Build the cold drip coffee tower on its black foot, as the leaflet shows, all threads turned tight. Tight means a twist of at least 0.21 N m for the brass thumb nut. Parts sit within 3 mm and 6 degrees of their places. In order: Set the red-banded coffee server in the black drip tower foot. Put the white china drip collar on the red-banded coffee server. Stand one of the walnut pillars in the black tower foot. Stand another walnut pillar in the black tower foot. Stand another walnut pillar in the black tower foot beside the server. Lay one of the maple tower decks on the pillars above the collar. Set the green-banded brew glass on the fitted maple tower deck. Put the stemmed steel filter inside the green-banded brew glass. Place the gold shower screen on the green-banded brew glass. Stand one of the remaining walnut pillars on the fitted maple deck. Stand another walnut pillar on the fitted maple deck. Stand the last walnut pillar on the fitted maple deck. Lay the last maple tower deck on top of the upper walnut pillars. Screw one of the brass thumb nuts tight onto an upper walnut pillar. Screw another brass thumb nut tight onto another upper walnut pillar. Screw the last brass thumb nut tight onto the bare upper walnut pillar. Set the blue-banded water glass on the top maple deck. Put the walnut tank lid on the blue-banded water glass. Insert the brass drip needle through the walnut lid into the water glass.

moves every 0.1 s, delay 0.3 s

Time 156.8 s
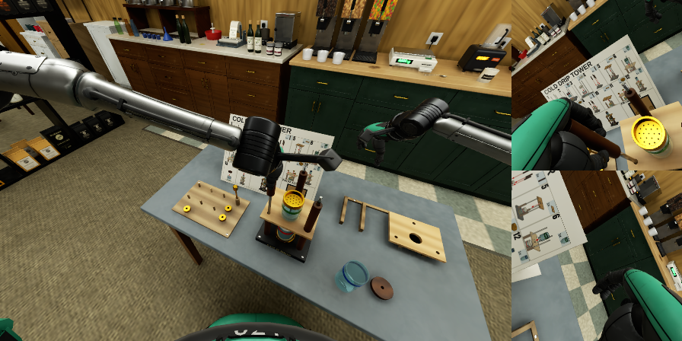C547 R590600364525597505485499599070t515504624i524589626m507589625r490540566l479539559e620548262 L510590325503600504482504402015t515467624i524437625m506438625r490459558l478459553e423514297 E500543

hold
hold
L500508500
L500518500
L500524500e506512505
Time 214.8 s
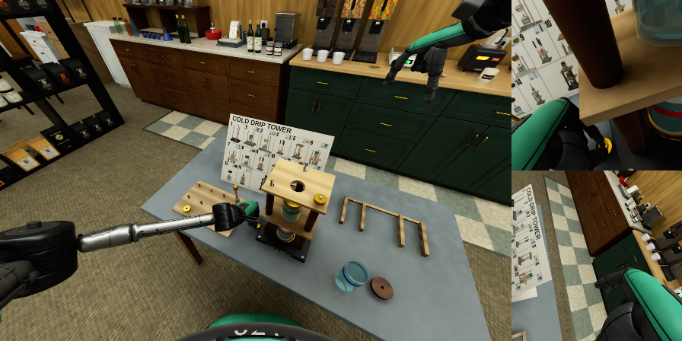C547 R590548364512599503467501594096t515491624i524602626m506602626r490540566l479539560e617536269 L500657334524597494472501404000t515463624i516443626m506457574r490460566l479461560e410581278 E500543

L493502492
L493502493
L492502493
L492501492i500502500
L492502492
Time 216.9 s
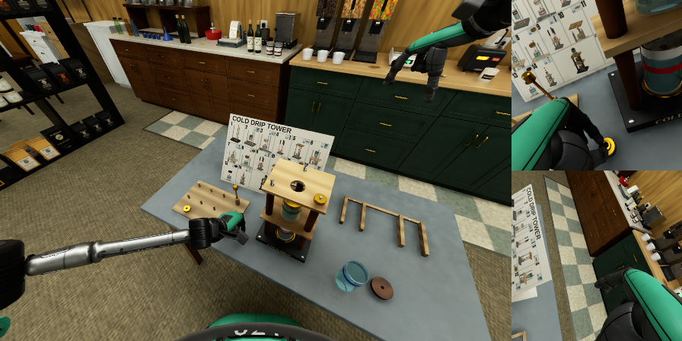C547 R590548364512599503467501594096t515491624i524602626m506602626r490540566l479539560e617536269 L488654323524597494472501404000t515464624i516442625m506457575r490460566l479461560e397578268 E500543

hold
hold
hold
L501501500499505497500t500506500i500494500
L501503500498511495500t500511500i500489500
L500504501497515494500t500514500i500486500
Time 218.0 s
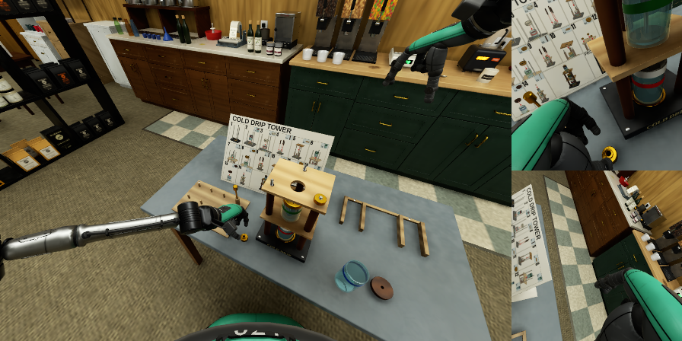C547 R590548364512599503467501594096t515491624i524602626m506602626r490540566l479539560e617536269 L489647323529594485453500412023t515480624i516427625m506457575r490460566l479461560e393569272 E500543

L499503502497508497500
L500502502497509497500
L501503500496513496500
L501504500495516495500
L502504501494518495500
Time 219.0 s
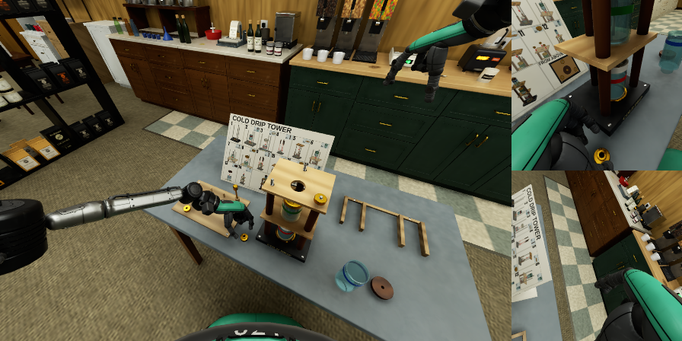C547 R590547364512599503467501594096t515491624i524602626m506602626r490540566l479539560e617536269 L490651324529584455415501447026t515482624i515425625m506457575r490460566l479461560e403570281 E500543

hold
L500500500
L500502500
L500509501
L499516501
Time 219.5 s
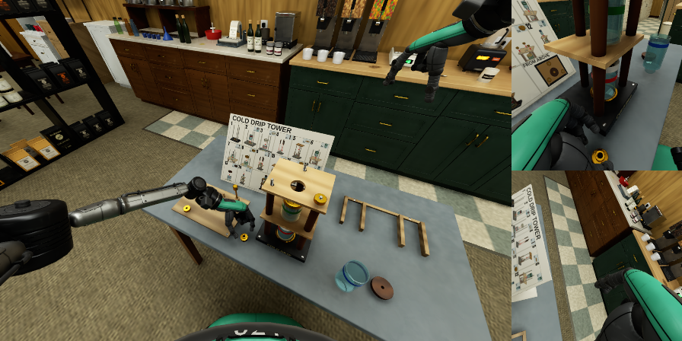C547 R590547364512599503467501594096t515491624i524602626m506602626r490540566l479539560e617536269 L490651324526581448410501457026t515482624i515425625m506457575r490460566l479461560e409573283 E500543

L499519500
L499518500
L500511500
L500503500501500501500
hold
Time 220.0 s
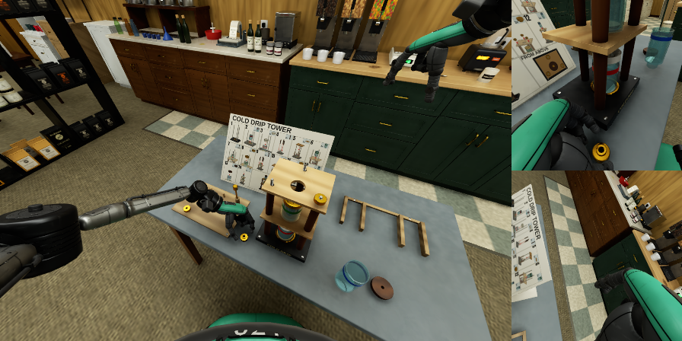C547 R590548364512599503467501594096t515491624i524602626m506602626r490540566l479539560e617536269 L490657324526581448410501457026t515482624i515425625m506457575r490460566l479461560e412576283 E500543

hold
Lt500496500i500503500
L500501499t500490500i500508500
L500502499t500488500i500511500
Lt500498500i500502500
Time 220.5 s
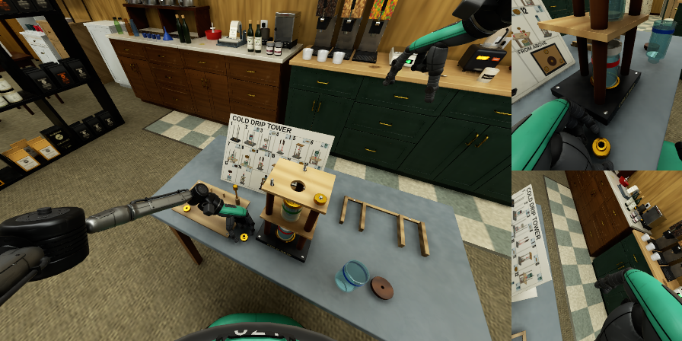C547 R590547364512599503467501594096t515491624i524602626m506602626r490540566l479539560e617536269 L490660324525582449410500457026t515482624i515425625m506457575r490460566l479461560e413578283 E500543

Lt500494499i500506499m500500498r500500499l500500499
Lt500490497i501510497m500500497r500500497l501500497
Lt500491498i501508498m500500497
Lt499494499i500504499m500500497r500500497
L500499500t499496499i500503499m500500497r500500497l500500497
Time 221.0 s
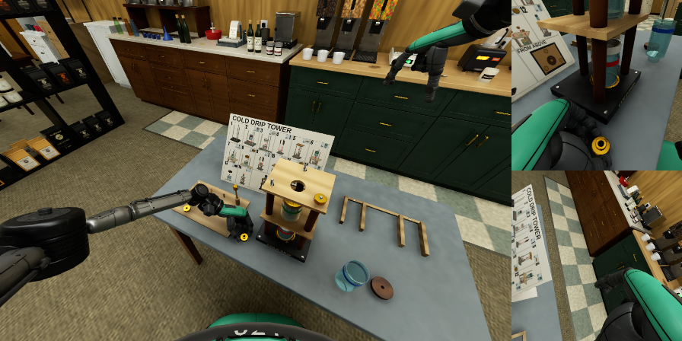C547 R590547364512599503467501594096t515491624i524602626m506602626r490540566l479539560e617536269 L490661324525582449410500457012t516473624i516434625m506457573r490460565l479461559e413578283 E500543

L500488500m500500497
L500478500501500500500m500500497r500499498l500499498
L497477501506499502500t501496499m500499498
L495483500510499505500r500499499l500499499
L494490500513499507500t501494499i501506499m500499499r500499499l500499499e481479499
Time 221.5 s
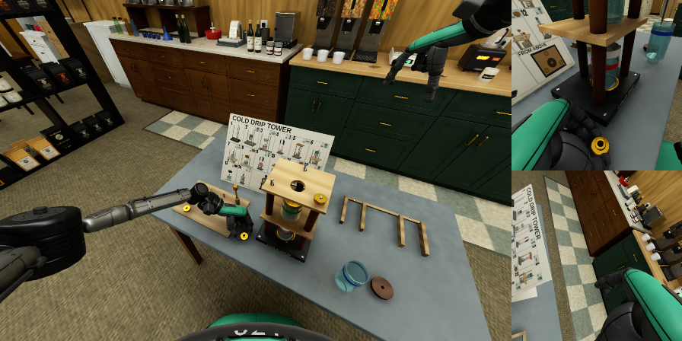C547 R590548364512599503467501594096t515491624i524602626m506602626r490540566l479539560e617536268 L490657324525582449410500457012t515472624i515434625m506457569r490460561l479461555e412577283 E500543

L494495501515498508500t501493499i501507499m500500498r500499498e484479500
L494497501516498508500t501492498i501508498m500500497r500499498l500499498e486479500
L494497500516499508500t501491498i501509498r500499498e489479502
L494497500516499508500t501490497i501510497m500499498r500499498
L494498500516498508500l500499499
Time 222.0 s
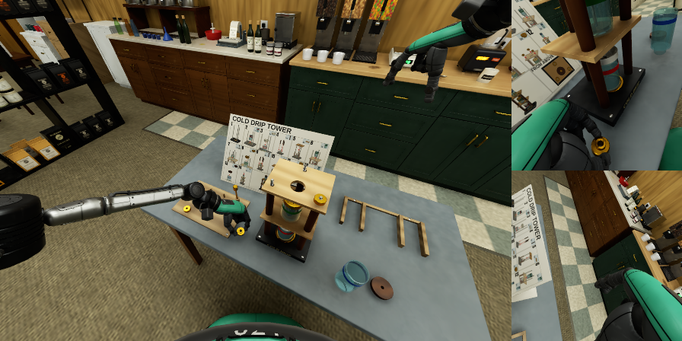C547 R590548364512599503467501594096t515491624i524602626m506602626r490540566l479539560e617536269 L487652325516594469411500454011t515471624i515434625m506456566r490458559l478459553e402567282 E500543

L494498500516498508500t501490497i501511497
L494498500515499509500m500500499
L495498500516499509500
L494498502516498509500
L493499502516498509500
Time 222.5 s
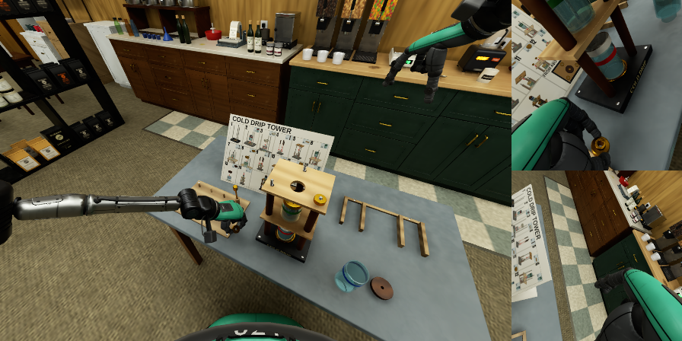C547 R590548364512599503467501594096t515491624i524602626m506602626r490540566l479539560e617536268 L483651326502600498412501452011t515471624i515435625m506455563r490457557l478458551e397558283 E500543

L494499502517498509500
L494499502517498509500
L494499501516499510500
L494499501516499510500e502511495
L495500501516499509500
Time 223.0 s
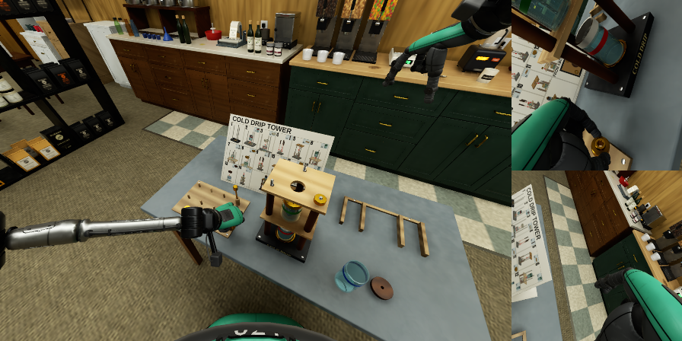C547 R590548364512599503467501594096t515491624i524602626m506602626r490540566l479539560e617536269 L479651327485595527414501449011t515471624i515435625m507455563r490457557l478458551e394566275 E500543

L495502502516498509500
L495504501516498510500
L494508501515499510500
L495512501515499510500
L496513501514499509500
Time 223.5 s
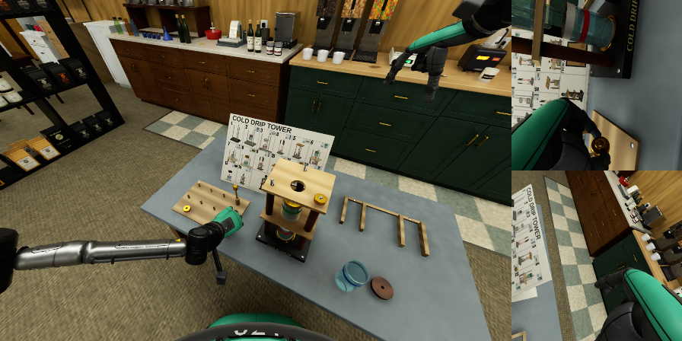C547 R590548364512599503467501594096t515491624i524602626m506602626r490540566l479539560e617536269 L475650329468579552415501447011t515471624i515435625m507455563r490457557l478458551e395573271 E500543

L497511501511499507500
L498507500506499504500t501493499i501507499r499500499
Lt501496499i501504499m500500501r499500500l501501501
Lm500501502r500501501
Lt500496499m500501503r500501502l501501502
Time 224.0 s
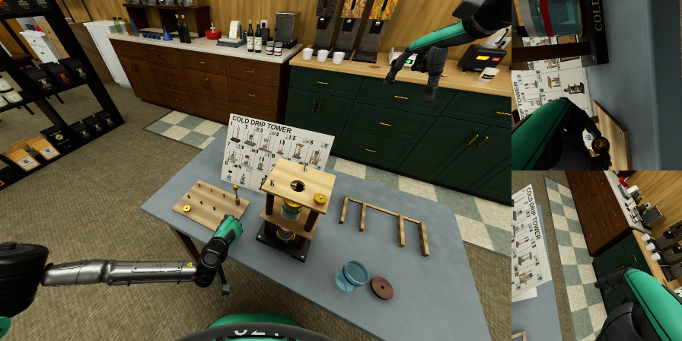C547 R590548364512599503467501594096t515491624i524602626m506602626r490540566l479539560e617536269 L473655330456559568417501445011t515471624i515435625m507455563r490457557l478458551e401582269 E500543

hold
L500501500499500499500
L500503501498500498500
L499504501
L499504500
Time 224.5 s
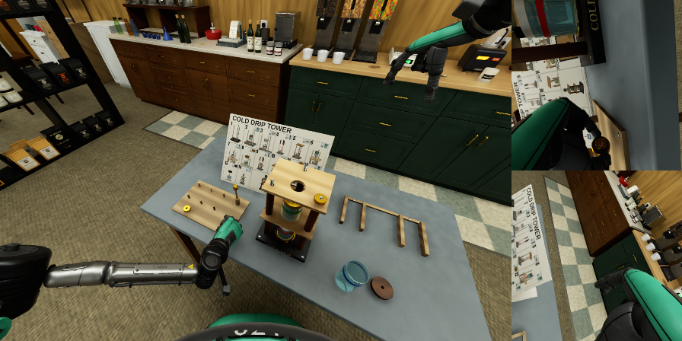C547 R590548364512599503467501594096t515491624i524602626m506602626r490540566l479539560e617536269 L473656330456559568417501445012t516472624i515434625m507456565r490458558l479459553e401582269 E500543

L500504499
L501503499
L500502500
hold
L500500500499500500500
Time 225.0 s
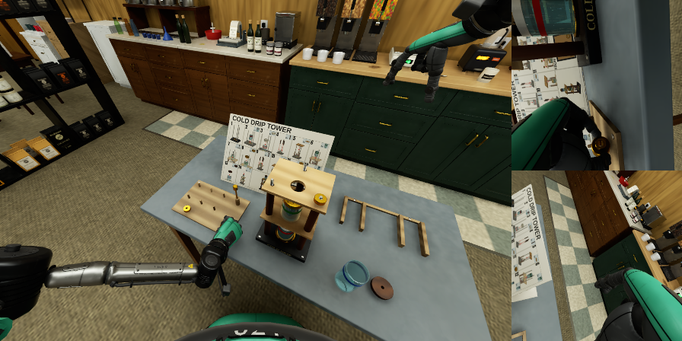C547 R590548364512599503467501594096t515491624i524602626m506602626r490540566l479539560e617536269 L472658330456560567417501445012t516472624i515434625m507456565r490458558l479459553e402583268 E500543

hold
hold
Lt500497500i500504500m500500501r500500501
Lt500499500i500501500r500500501
Lt500501500i500499500m500500499r500500499
Lm500500499r500500499
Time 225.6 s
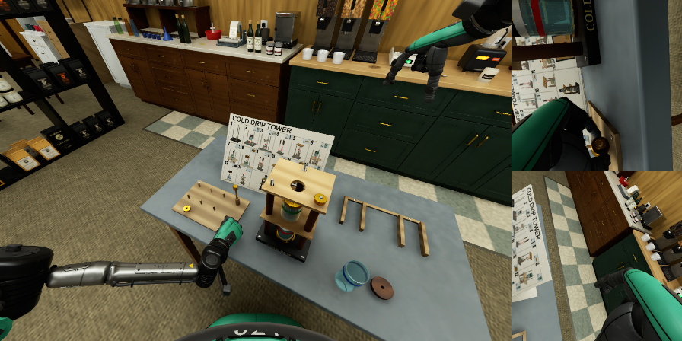C547 R590548364512599503467501594096t515491624i524602626m506602626r490540566l479539560e617536269 L473658330457561566417501445012t515472624i515434625m507456565r490458558l479459553e402583269 E500543

Lt500502500i500498500
Lt500503500i500498500
Lt500507500i500494500m500500502r500500501l500500501
Lt500507500i500494500m500500505r500500502
Lm500500506l500501502
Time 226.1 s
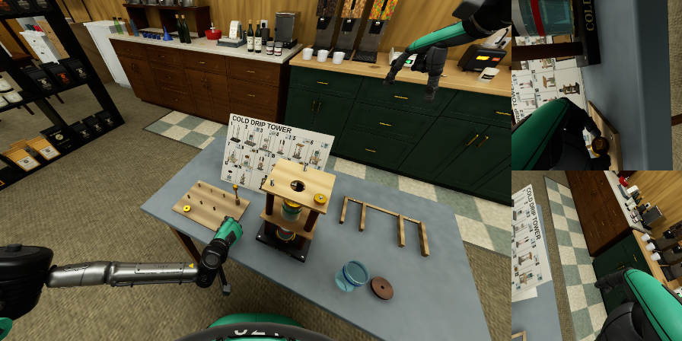C547 R590548364512599503467501594096t515491624i524602626m506602626r490540566l479539560e617536269 L473658330457561566417501445014t515473624i515432625m507456565r490458558l479459553e402583269 E500543

Lm500500506r500500502l501502503
Li500499500r500500502l501502503
Lt501501500m500500503r500500502l501501503
Lr500500502l500500502
Lt500501500r500500502l500500502
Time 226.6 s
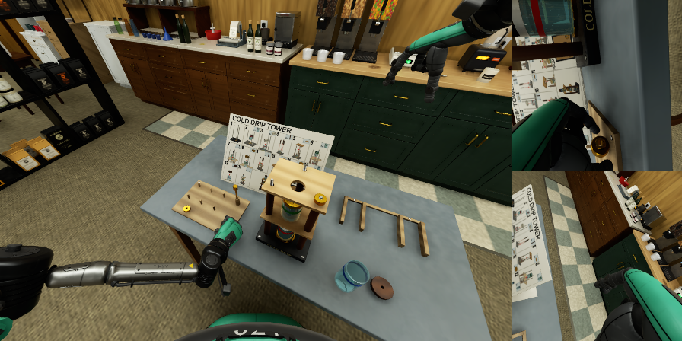C547 R590548364512599503467501594096t515491624i524602626m506602626r490540566l479539560e617536269 L473658330457561566417501445025t515480624i515426625m507456571r490458561l478460555e402583269 E500543

L500500500499500499500r500500502
L499499501495500496500e496492503
L498497502490500493500r500501501
L499497502486500491500r500501501
L498498502484499490500
L498497503484499489500r500501501
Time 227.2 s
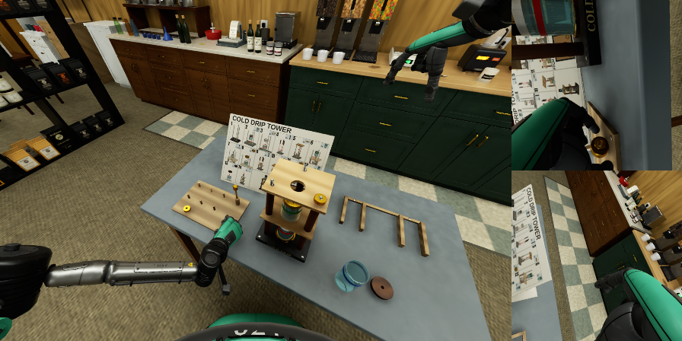C547 R590548364512599503467501594096t515491624i524602626m506602626r490540566l479539560e617536269 L472659331458564564417501445026t515482624i515425625m507456574r490458564l479461559e401582269 E500543

L498497503484499489500
L498497503484499489500
L498498504484500489500
L498499503484500489500
L498499503484499489500e498480513
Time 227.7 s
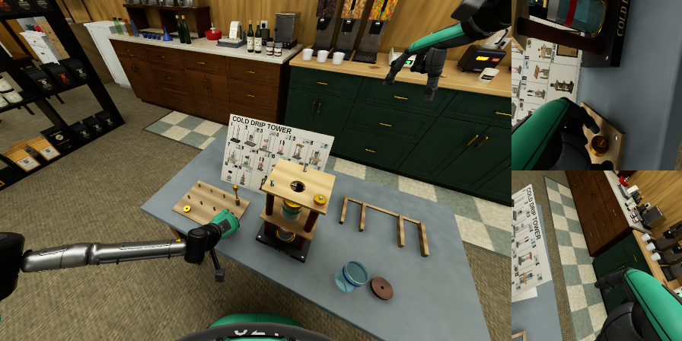C547 R590548364512599503467501594096t515491624i524602626m506602626r490540566l479539560e617536269 L472659331472586543418501443026t515482624i515425625m507456574r490460566l479461559e396574271 E500543

L498498503484499489500
L498498503484499489500
L499499502486499490500
L500499501488500491500
L499500502489500493500
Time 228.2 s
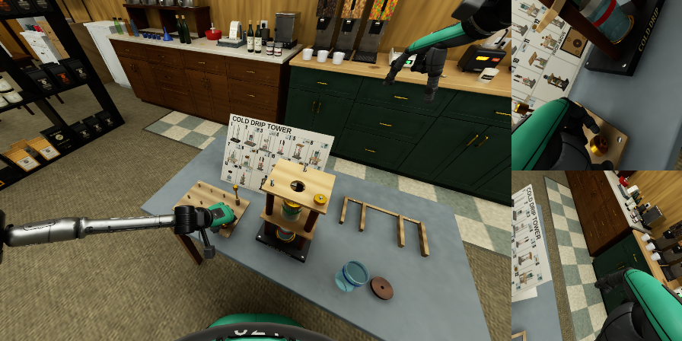C547 R590548364512599503467501594096t515491624i524602626m506602626r490540566l479539560e617536269 L472658332490598515418501443026t515482624i515425625m507456574r490460566l479461559e394564276 E500543

L497500504491498495500e507489510
L497499503492498495500e494513491
L497500498492500494500
L498499500493500494500
L499500501490500493500
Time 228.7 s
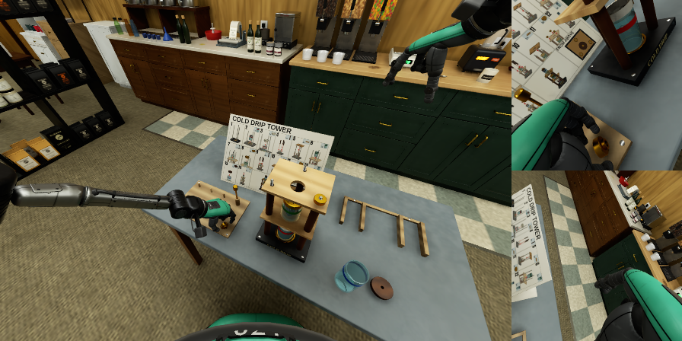C547 R590548364512599503467501594096t515491624i524602626m506602626r490540566l479539560e617536268 L471657333505600495419501442026t515482624i515425625m507456574r490460566l479461559e398553286 E500543

L499500502487500491500
L499500502485500489500
L498500503485499489500
L498501503486499489500
L498501502487500490500
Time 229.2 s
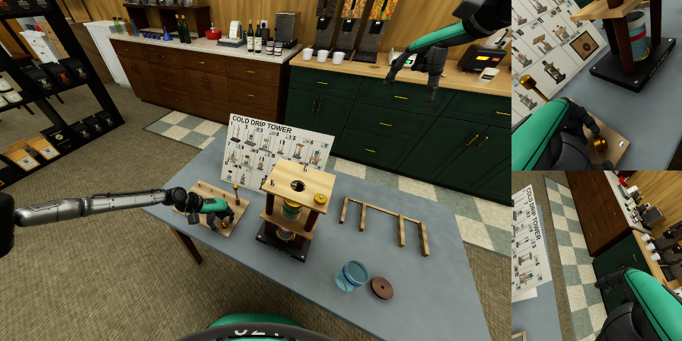C547 R590547364512599503467501594096t515491624i524602626m506602626r490540566l479539560e617536269 L471657333518596477419500441026t515482624i515425625m507456574r490460566l479461559e397564279 E500543

L500500501490500493500
hold
L500500500
hold
hold
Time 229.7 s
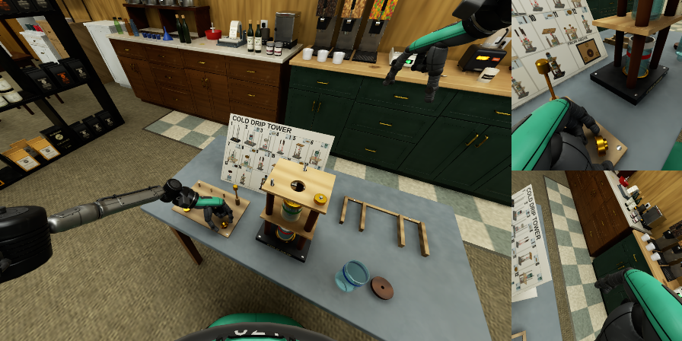C547 R590548364512599503467501594096t515491624i524602626m506602626r490540566l479539560e617536269 L471657333534582455420501440026t515482624i515425625m507456574r490460566l479461559e403572280 E500543

hold
L500501500500501500500t500497500i500503500
L501501501501502500500t500491500i500509500
L501502501501503500500t500488500i500512500
L500502501501503500500t500498500i500503500
Lt500495499i500505499m500500499r500500499
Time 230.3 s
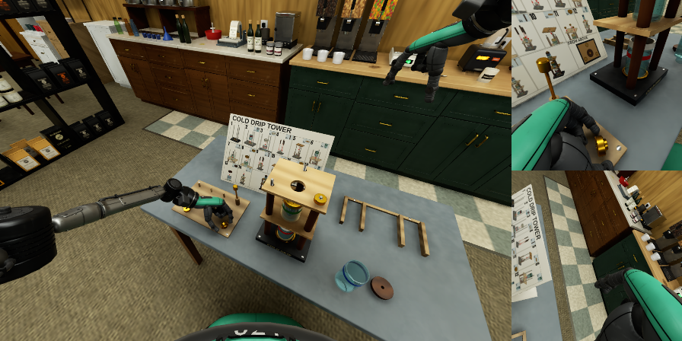C547 R590548364512599503467501594096t515491624i524602626m506602626r490540566l479539560e617536269 L471657333534582454419501441024t515480624i515426625m507456574r490460566l479461559e404573280 E500543

Lt501491498i501509498m500500497r500500497l501499498
Lt501488497i501511497
Lm500500497r500500497l501500497
L500499499500500501500t501489497i502510497m500500497r500500497l500500498
L500493499502500502500m500500497r500500497l500500498
L501487499505500503500t501490498m500500497r500500497l500500498
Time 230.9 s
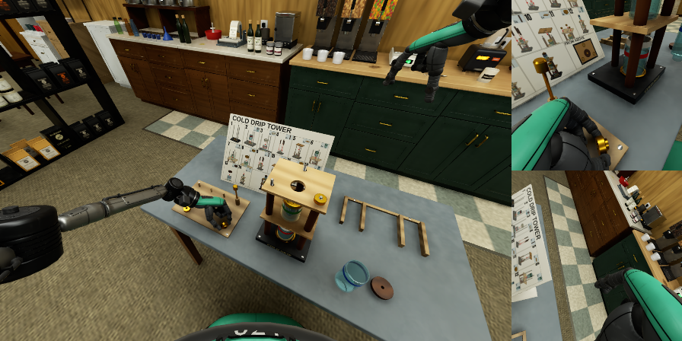C547 R590548364512599503467501594096t515491624i524602626m506602626r490540566l479539560e617536269 L471658334533582454418501443011t515472624i515436625m507456572r490460564l479461558e406573281 E500543

L501489499510500506500m500500497r500500497l500499498
L501495497513499509500e484480498
L502497497515499511500m500500497r500499498l500499498e486478500
L502498497515500511500
L502499496515500511500
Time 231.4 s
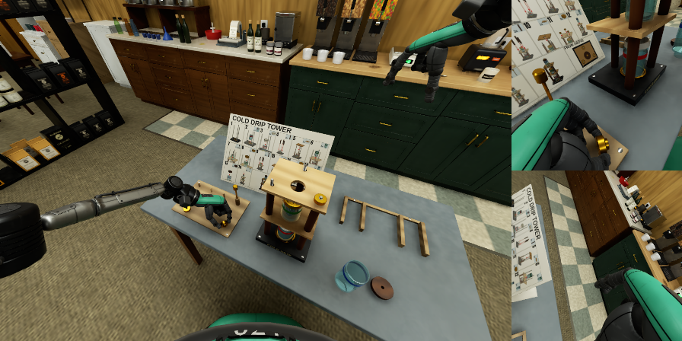C547 R590548364512599503467501594096t515491624i524602626m506602626r490540566l479539560e617536269 L471655333528588461417501444011t515472624i516436625m507456567r490460560l479460554e400569279 E500543

L502499497515499511500m500499498r499499499l500499498
L502499498513499508500
L502499498509500506500
L502499497507501506500r500499499
L502499497509500507500
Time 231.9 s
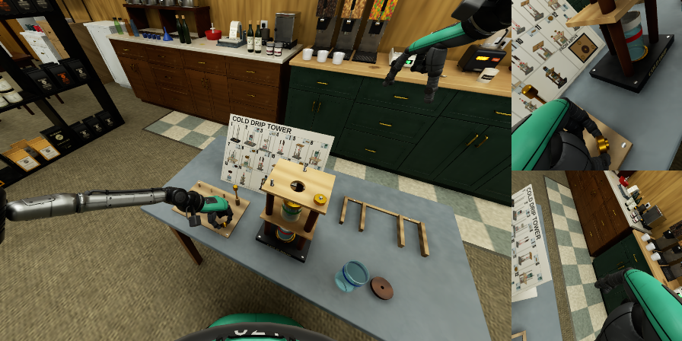C547 R590548364512599503467501594096t515491624i524602626m506602626r490540566l479539560e617536269 L471655333509599488418500443011t515472624i516436625m507456564r490459557l478459552e396557282 E500543

L501500498512499508500
L500500499515499510500
L501500498516499511500
L502500498516499511500
L502500498516500511500
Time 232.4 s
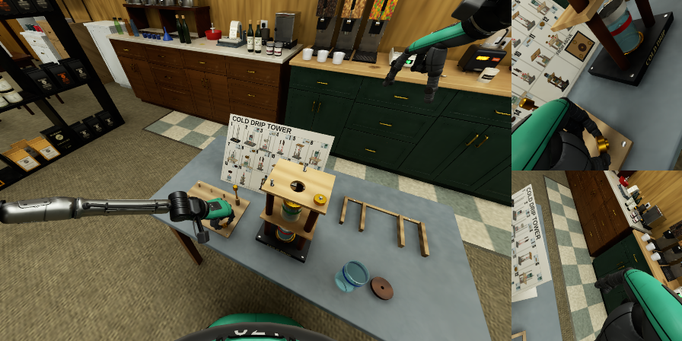C547 R590548364512599503467501594096t515491624i524602626m506602626r490540566l479539560e617536268 L472655332496600505418500443011t515472624i516436625m507455563r490458556l478458551e394558279 E500543

L502500498516500512500
L502501498516500512500
L502501498516500511500
L502501497516500511500
L502501497516499511500
